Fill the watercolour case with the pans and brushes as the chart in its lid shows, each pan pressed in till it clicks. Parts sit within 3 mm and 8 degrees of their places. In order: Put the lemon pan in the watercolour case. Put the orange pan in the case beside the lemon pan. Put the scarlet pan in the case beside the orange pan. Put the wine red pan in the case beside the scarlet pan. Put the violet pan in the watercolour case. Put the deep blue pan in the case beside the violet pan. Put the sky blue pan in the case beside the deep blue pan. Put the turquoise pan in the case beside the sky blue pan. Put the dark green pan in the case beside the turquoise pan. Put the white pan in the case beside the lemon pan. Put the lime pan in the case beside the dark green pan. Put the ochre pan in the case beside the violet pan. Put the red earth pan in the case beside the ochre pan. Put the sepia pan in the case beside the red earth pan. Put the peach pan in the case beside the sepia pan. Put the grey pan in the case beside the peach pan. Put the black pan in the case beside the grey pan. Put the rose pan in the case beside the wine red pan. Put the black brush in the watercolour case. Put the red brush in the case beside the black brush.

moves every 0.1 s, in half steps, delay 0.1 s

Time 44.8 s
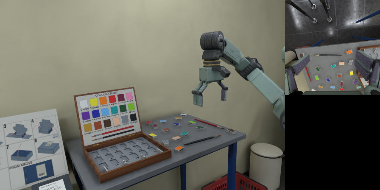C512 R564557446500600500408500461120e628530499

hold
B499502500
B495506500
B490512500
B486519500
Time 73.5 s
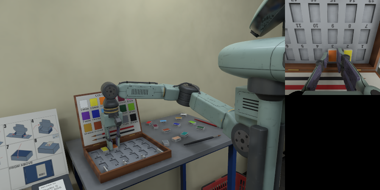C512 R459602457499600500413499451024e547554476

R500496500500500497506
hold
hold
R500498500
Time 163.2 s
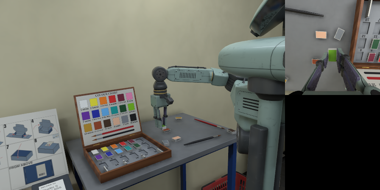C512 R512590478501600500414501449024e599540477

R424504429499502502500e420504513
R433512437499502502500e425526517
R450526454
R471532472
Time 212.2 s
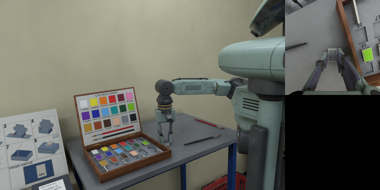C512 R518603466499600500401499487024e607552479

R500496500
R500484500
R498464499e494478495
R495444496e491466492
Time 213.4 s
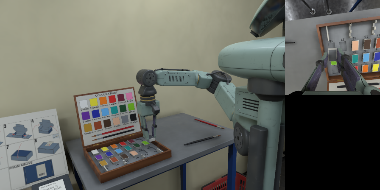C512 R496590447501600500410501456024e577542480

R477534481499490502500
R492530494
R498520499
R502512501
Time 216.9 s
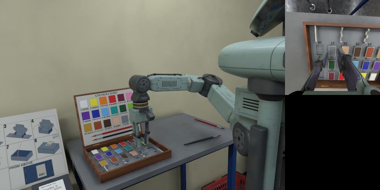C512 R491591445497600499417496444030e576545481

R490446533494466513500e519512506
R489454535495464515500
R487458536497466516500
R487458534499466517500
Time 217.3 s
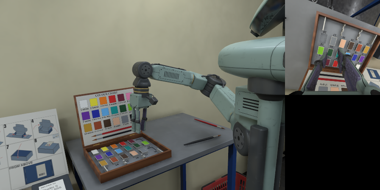C512 R488578454486599492438485423030e579548482

R489458535499466517500
R489458535499468517500
R489458535500468518500
R487458534503468518500
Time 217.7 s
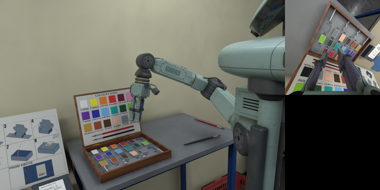C512 R486569461476596486461477411030e579553483

R489458535503468518500e499506502
R488458532503468518500e503498500
R490456533504468520500e511484496
R488456532506468521500e508486497
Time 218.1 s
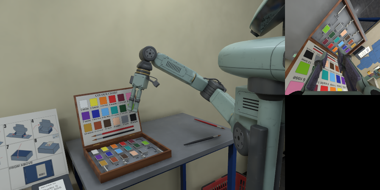C512 R484560468468593482483475405030e580552483

R488456532506468521500e498496499
R490456533506470521500e492504501
R489456535507470522500e487500500
R488458532507470522500
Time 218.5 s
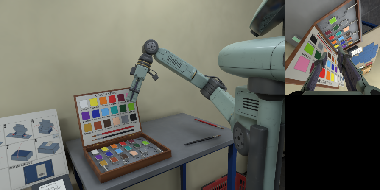C512 R481551475458588477510479403030e578551483

R488456532507470522500
R489456535509472523500
R486458538510472525500
R485462542510474525500
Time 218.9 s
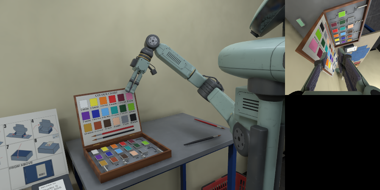C512 R479541482450582472534488407030e574552482

R478476547509476521500
R469496555507482519500
R462520541504490514500e479514500
R462536510e489522504
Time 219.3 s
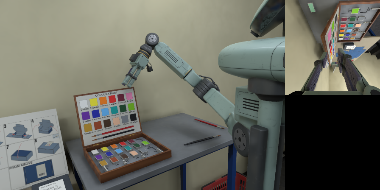C512 R473538493443575467549499413030e568553482

R468538488500500503500e492524506
R473534482e496526505
R482524490e497516503
hold
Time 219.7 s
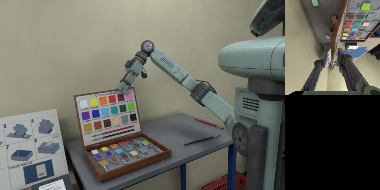C512 R467545491442574467550500413030e567557483

hold
hold
hold
R505498491
R510496482
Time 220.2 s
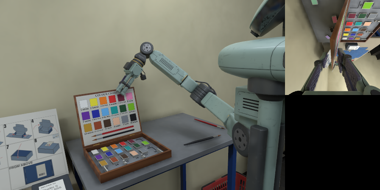C512 R467546491442574467550500413030e567558483

R515494473
R518494470
R519494469
R519496469
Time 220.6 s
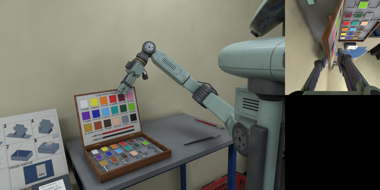C512 R470545484441574467549501413030e571559484

R519496466
R519498466e519500503
R519498469
R519500469
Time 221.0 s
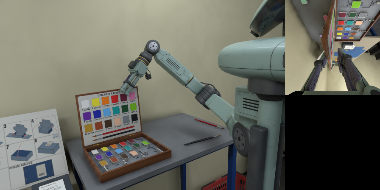C512 R474544478441574467549501413030e575560484

R516500472
R514500475
R510500482
R506502490
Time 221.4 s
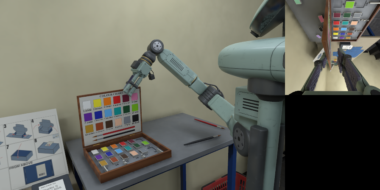C512 R477544472441574467549501413030e578562485

R500502500
R495500509
R494500510
R495500506
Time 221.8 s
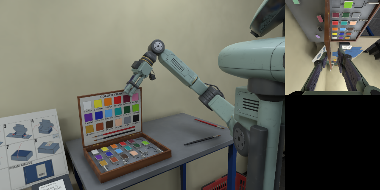C512 R477544473442574467550500413030e577562485

R497500503
hold
R499500502
hold
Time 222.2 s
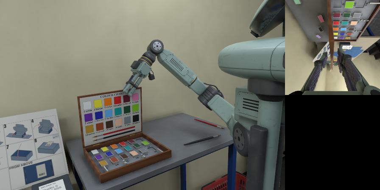C512 R477544473442574467550500413030e577562484

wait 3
R500500497
R501500493 B502499500
R502500491 B504498500
R501500493 B505498500
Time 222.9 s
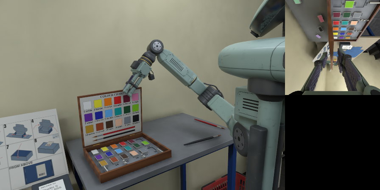C512 R477544473442574467550501413030e577562485

R499500489 B506498500
R499500483 B507497500
R500500482e506492500 B508497500
R503500481e506492500 B509496500
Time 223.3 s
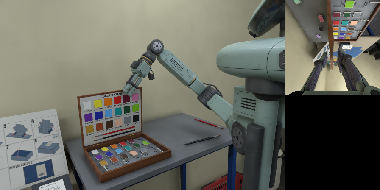C512 R476544473442574467550500413030e577561488

R501500477 B510496500
R501500474 B511495500
R500500476 B512495500
R501500472 B513495500
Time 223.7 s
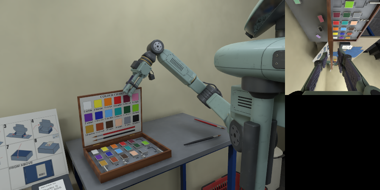C512 R477544473442574467549500413030e578561493

R502500470 B513495500
R500500469 B514495500
R500500469 B515494500
R500500469 B515494500
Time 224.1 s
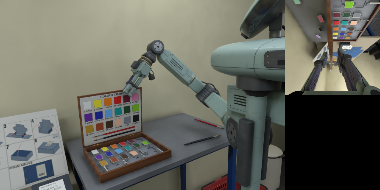C512 R477544472441574467549501413030e577561500

R502500467 B515494500
R501500464 B515494500
R499500465e498490499 B516494500
R500500466e498490499 B517493500
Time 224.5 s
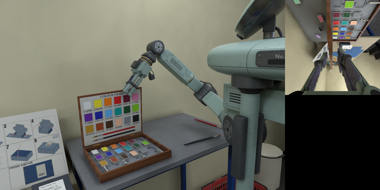C512 R477544472442574467549501413030e576561507

R500500466e498492499 B516493500
R501500464 B516493501
R502500467 B515494500
R500500466 B516494500
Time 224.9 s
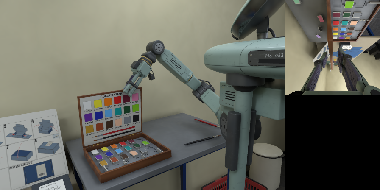C512 R477544472442574467550501413030e576559514

R500500469 B515494500
R500500469 B515494500
R500500469 B514495500
R501500472 B514495500
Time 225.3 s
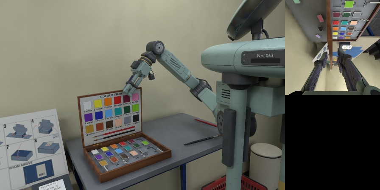C512 R477544472442574467549500413030e574558521

R499500473 B512495500
R501498472e497488497 B512495500
R501500474e500486497 B511495500
R501502477e497490497 B511496500
